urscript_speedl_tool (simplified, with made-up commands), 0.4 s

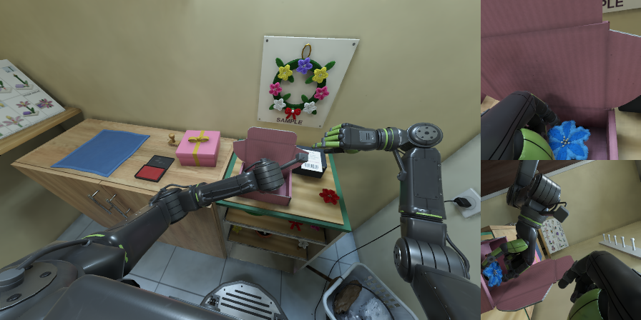R 267 347 396, -52 70 50, -85 -49 -19, 30, tips 15 15 124, 15 78 126, 6 43 74, -10 40 66, -21 39 60. L 125 485 381, 38 92 12, 30 0 -95, 25, tips 16 -18 124, 15 -71 125, 6 -45 66, -10 -42 59, -22 -40 54. Base. Camera 1346, 0 71 70, 100 0 0

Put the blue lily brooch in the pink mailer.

right: speedl(in_tool([0.000, 0.000, 0.000, 0.00, 0.00, 0.00]), a=5)
right: rq_move(174)
right: set_thumb([0.000, 0.000, 0.000])
right: set_index([0.000, 0.000, 0.000])
right: set_middle([0.000, 0.000, 0.000])
right: set_ring([0.000, 0.000, 0.000])
right: set_little([0.000, 0.000, 0.000])
left: speedl(in_tool([-0.031, -0.001, 0.068, 0.01, 0.00, 0.00]), a=5)
left: rq_move(229)
left: set_thumb([0.000, 0.000, 0.000])
left: set_index([0.000, 0.000, 0.000])
left: set_middle([0.000, 0.000, 0.000])
left: set_ring([0.000, 0.000, 0.000])
left: set_little([0.000, 0.000, 0.000])
set_base([0.000, 0.000, 0.000])
